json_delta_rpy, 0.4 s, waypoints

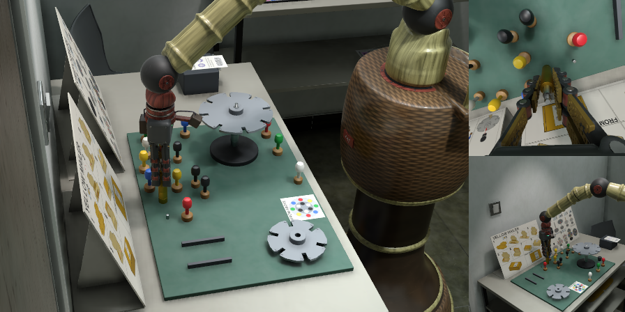R 768 129 95, 0 0 -100, 34 94 0, 21. Base. Camera 1054 1434 1146, -27 -76 -60, -95 31 4

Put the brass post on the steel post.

{"arm": {"position": {"x": -14.6, "y": -10.1, "z": 65.6}, "rotation": {"roll": 0.1, "pitch": 0.1, "yaw": 22.9}, "grip": 0.11}, "base": {"forward": 0.1, "left": 0.1, "turn_left": 0.0}}
